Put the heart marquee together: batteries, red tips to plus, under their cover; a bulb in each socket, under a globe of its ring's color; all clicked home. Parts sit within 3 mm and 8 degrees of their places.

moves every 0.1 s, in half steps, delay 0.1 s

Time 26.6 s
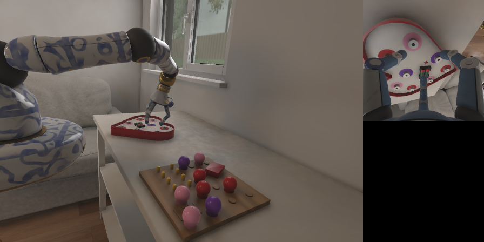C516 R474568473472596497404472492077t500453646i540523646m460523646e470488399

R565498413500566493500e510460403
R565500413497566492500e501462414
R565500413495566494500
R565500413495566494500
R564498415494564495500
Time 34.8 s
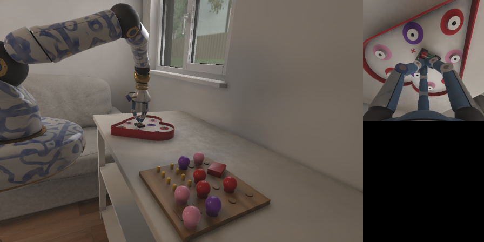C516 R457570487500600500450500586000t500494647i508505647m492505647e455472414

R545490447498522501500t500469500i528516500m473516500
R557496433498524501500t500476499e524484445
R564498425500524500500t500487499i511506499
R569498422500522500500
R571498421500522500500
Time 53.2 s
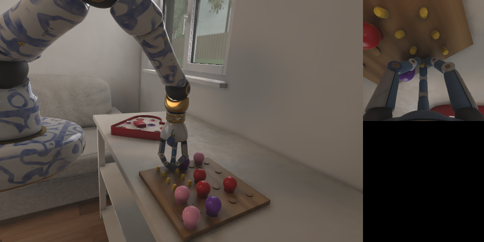C516 R500581396500600500418500557008t500486646i509505647m490505646e463467344

hold
R500498500
R500490500
R500476500
R500456500
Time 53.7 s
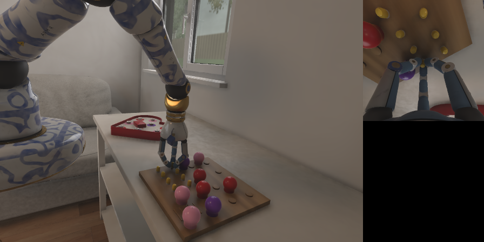C516 R500579396500600500418500557007t500487646i509505647m490505646e463467344

R496440505e478474491
R485438533
R472448563t500509495i488492492m511494493
R464468586t500508496i489492493m509495494
R461488596m509495495
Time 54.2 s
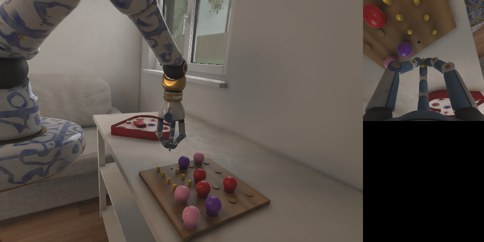C516 R495565408501600500418501557007t500487646i509505647m490505646e459459349

R461498598501500502500
R458500598e519510563
R458500598
R460500597
R460500597
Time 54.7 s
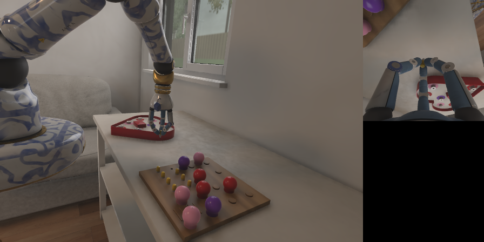C516 R485564432500600500418500557007t500487646i509505647m490505646e462460364

R458500598
R458500598e505522574
R460498597
R460498597
R458498598
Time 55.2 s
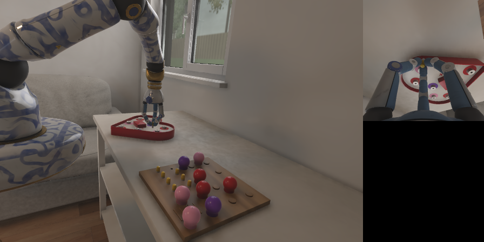C516 R475564459500600499418500557007t500487646i509505647m490505646e463464385

R458500598
R460500597t500509496i488491493m511494494
R460500597501500502500i489492493m510494494e481538579
R458498598t500510495i488491492m512494493e475542578
R460500597t500511495i486490491m513493493e467542579
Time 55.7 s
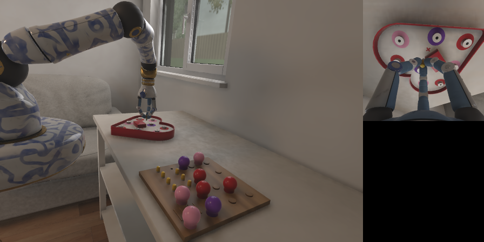C516 R463564486499600499418500557007t500487646i509505647m490505646e459472408

R460500597t500512494i486490490m514493492e458544581
R461500598e448548581
R461502596e437554583
R466506585e435556570
R473510567
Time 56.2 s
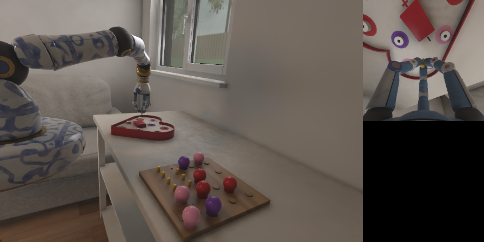C516 R452565514499600499418500557006t500487646i508505646m490505646e442489435

R483514545
R491518524
R497514510t500510495i488491492m511494494
R500508503t500508496i490492494m509495495
R503504500
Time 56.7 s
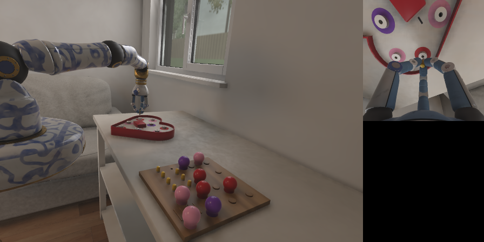C516 R449569520500600500418500557007t500487646i509505647m490505646e434497441

hold
hold
hold
hold
R497500500504500489500
R494502499506500481500
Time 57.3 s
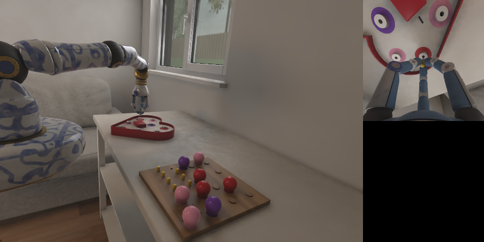C516 R449569521501600500418501557007t500487646i509505647m490505646e435497441

R496502498505500486500t500509496i489491493
Ri490492493
R502502499
hold
R500502500
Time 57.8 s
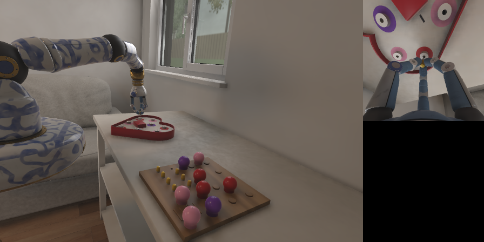C516 R449570521509600503418506557007t500487646i509505647m490505646e436492439

hold
hold
hold
R499504498
R499508498
R500510500
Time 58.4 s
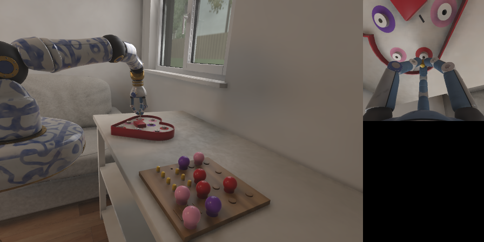C516 R449571520509600503418506557007t500487646i509505647m490505646e436492439

R500508500
R500510500
R500512500
R500508500i490492494m508495496
hold
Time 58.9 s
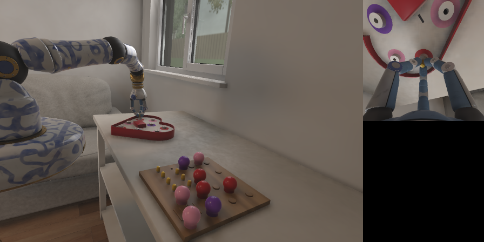C516 R449574521509600503418506557007t500487646i509505647m490505646e436494440

hold
R500506500t500510495i488491492m510493494
R499512498t500511494i487490491m512493493
R499514498t500512494
R499516498t500513493i485489490m514492491
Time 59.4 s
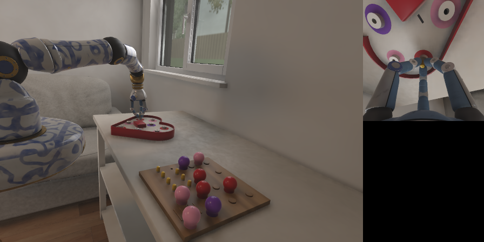C516 R449575520509600503418506557006t500487646i508505646m490505646e437494440

R499520498t500515492i484488489m516491490
R500522497t500516491i482487487m518490488
Rt500515492i480489486m519490487
Rm519490488
R500520500
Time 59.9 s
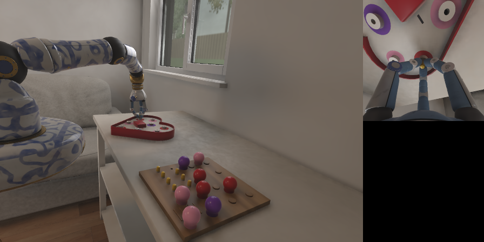C516 R449575520510599504418506557006t500488645i507505646m490505645e437494439

R500520500
hold
hold
R500522500t500521488i474484479m526486480
R500526500t500523486i472483476m528485478
Rm529484478
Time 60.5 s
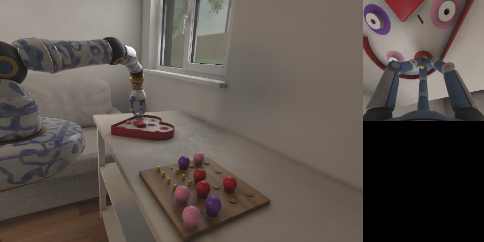C516 R449575520510599504418506557005t500488645i507505645m490505645e437494440

hold
hold
R500512497t500512494i485491490m516492491
R500504497t500501500i499500500m501500500
R500504500t500499500i501500500m500501500
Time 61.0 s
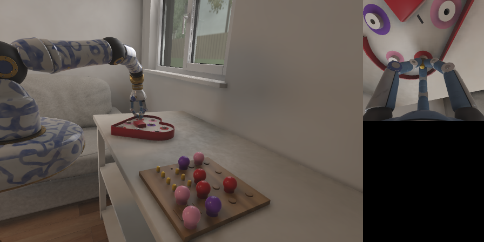C516 R449575520510599504418506557005t500488645i507505645m490505645e437494439

R500504500t500498500i501500500m499500500
R500502500t500498499i501500499m499500499
Rt500498499i502501499m499501499
R500496497t500495500i508504500m496503500
R499490498t500495501i509504501m495504501
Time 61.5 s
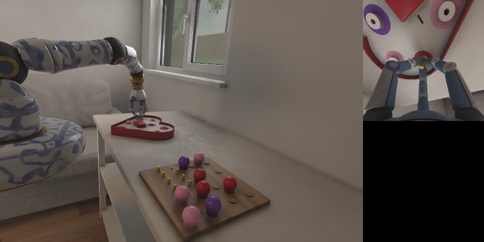C516 R449575520509600503418506557012t500484645i510507645m487506645e437494439

R500474500t500497501i507503501m496503501
R500464500i503501501m498502501
R503472500
R504486502
hold
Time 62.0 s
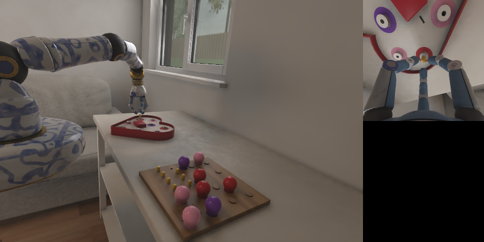C516 R449569520509600503418506557024t500480646i517510646m483510646e436491439

hold
hold
R500502500t500504500i496498500m504498500
hold
Rt500504500i496498500m504498500
R500500500t500504500i496498500m504498500
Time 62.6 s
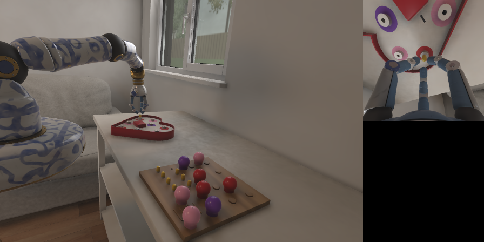C516 R449569521509600503418506557017t500483646i514509646m486508646e436491439

R500502500t500504500i496498500m504498500
Rt500504500i496498500m504498500
Rt500504500i496497500m504497500
Rt500504500i496497500m504497500
Rt500504500i496497500m504497500
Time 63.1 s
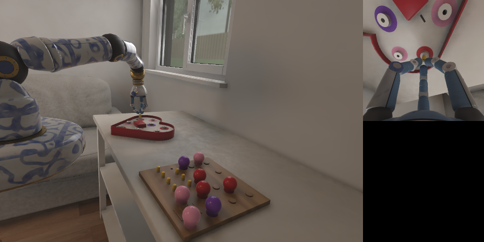C516 R449569521509600503418506557005t500489646i509505647m491505647e436491439

R500502500t500504500i496497500m505497500
R500504500t500504500i496498500
R500508500t500503498i495497497m506497497
R499510498t500505498i493496496m507496496
R499512498
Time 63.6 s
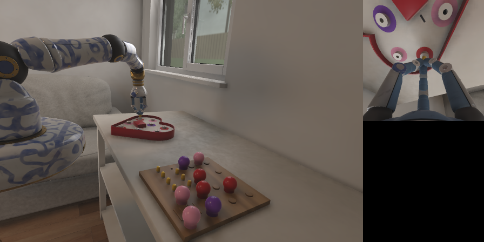C516 R449570521509600503418506557000t500492647i507503647m494503648e436492439

R502520499
R502526499t500510495i487493492m514493492
R500526497t500507496i491495495m510494494e507516500
Rt500507497
Rt500506498m508492495
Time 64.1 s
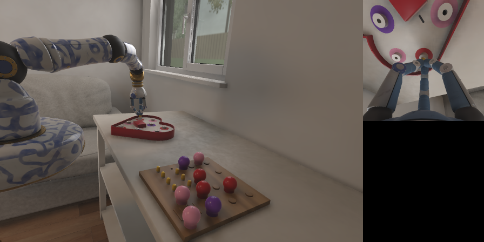C516 R449572520509599504418506557000t500493646i506505647m495506647e437492439

hold
hold
R502528499
R500532500
hold
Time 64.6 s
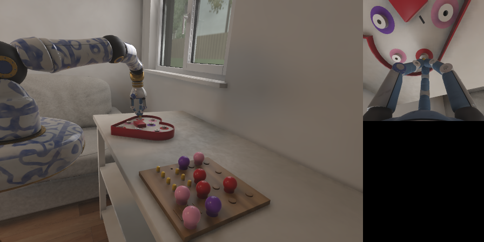C516 R449572520510599504418506557000t500494646i506505647m496508648e437493439

hold
R502530499
hold
R502528499t500505498m508491494
R502514499t500499499i497496497m503495496
R502498499t500489501i507502499m492500498
R504486492t500483501i514506499m485505499
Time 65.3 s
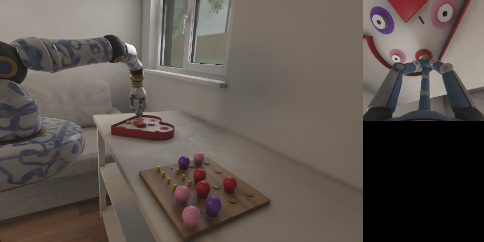C516 R449572520510599504418506557000t500494646i506505647m496509647e437492439

R509474478t500483501i515508500m484505500
R514474458501498502500t500491501i510506501m488504501
R520482436t500497500
R527490415501498502500m498500500e557442428
R530496403e557446418
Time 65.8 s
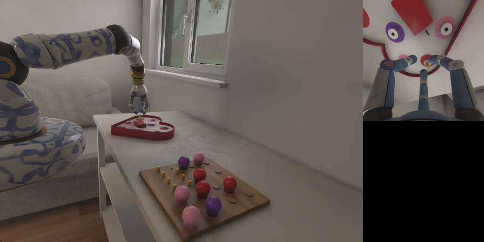C516 R453567509509600504417505556032t500476647i520512647m479512647e447479426

R531498397498498501500e548450417
R531500397498498501500
R533500396500496503500
R533500396
R532500399
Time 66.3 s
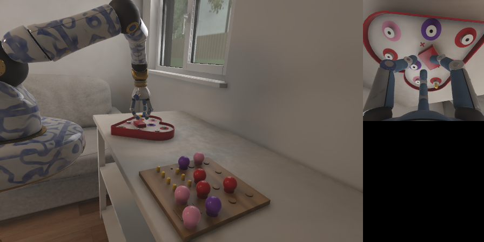C516 R461567481508600505416504554032t500476646i520512647m479512646e457466403

R532500399498498501500e517470418
R534500398
R534500398500498503500
R532500399500498503500
R532500399
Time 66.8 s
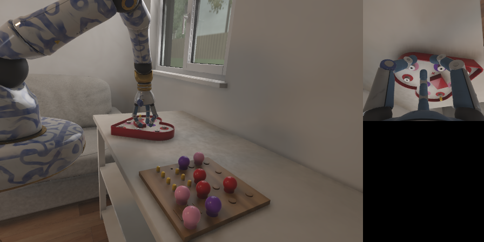C516 R469567456507600506415503553032t500476646i520512647m479512646e459459385

R532500399498498501500e495484419
R532500399498496501500e493488416
R532500399e489488418
R532500399501498502500
R532500399
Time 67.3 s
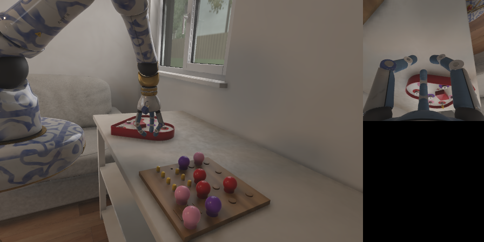C516 R477567429506600506414502551032t500476646i520512647m479512646e457454363

R532502399498498501500
R532502399498498501500
R532500402500498500500
R528502413500498500500
R522506429e485512449
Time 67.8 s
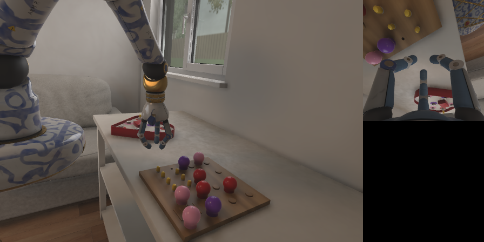C516 R486567401504600508413500549032t500476646i520512647m479512646e451453342

R516508454498498501500
R509510471
R505510486
R502508496
hold
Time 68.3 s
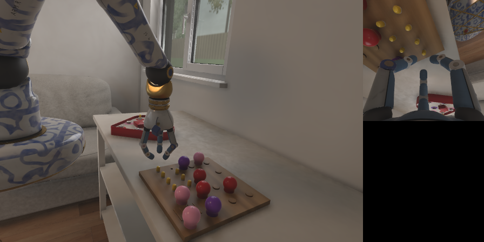C516 R489569389503600508412499548032t500476646i520512647m479512646e449456334

hold
R500502500
hold
hold
hold
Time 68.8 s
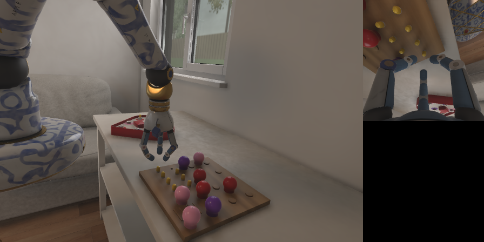C516 R489570389503600507412500548032t500476646i520512647m479512646e450456334

R500522500t500505500i495497500m504498500
R500542503
R500548503t500505500m504498500
R500540500t500505500i495497500m504498500
R500526500t500505500i495497500m504498500
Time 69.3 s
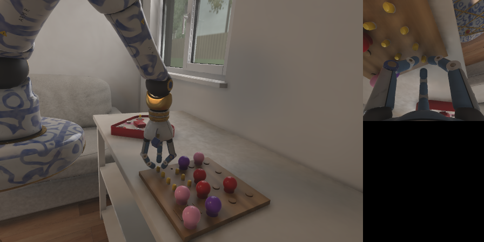C516 R489578389503600507412499548022t500481646i516509647m483510646e454459335

R500512500t500505500i495497500m504498500
R500504500t500505500i495497499m504497500
Rt500505500i495497500m504497500
Rt500499500i499499500m504497500
Rt500499500m504498500
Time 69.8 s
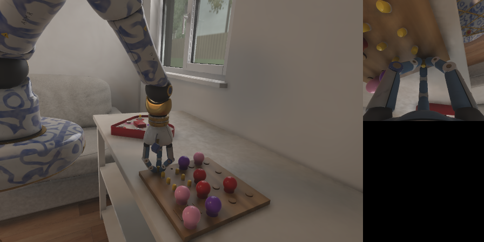C516 R489581389503600507412500548010t500488647i511507648m488507647e456461336

Rt500502499i497498498m501500499
Rt500507497i491495495m506497496
Rt500511495i486492492m510494493
Ri487492493
Rt500509496
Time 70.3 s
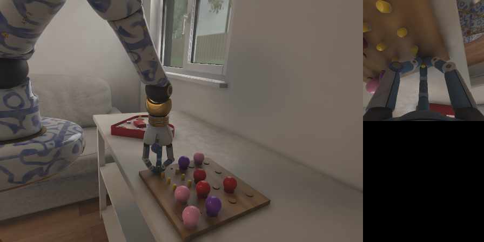C516 R489581389503600507412500548007t500488646i510506647m490506646e456461336

R500498500
R500490500
R500476500
R500456500
R499440506
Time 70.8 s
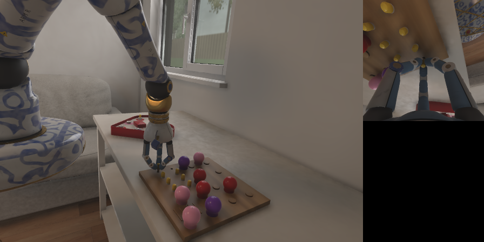C516 R489577389504600507412500548007t500488646i509506647m490506646e454460336

R495436531t500510496i487492493m510495495e478474504
R490442560t500511495i486491492m512494494
R486464585t500512494i484491490m513493493
R481486599t500510494i486491491m512493493
R480496604t500509496i488492493m510495495
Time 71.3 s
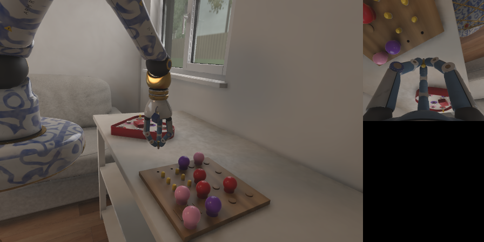C516 R487564404504600507412500548007t500489647i509506647m490506646e451453341

R483498605
R483500605e531516569
R482500603e528520569
R480500604503500500500
R480500604
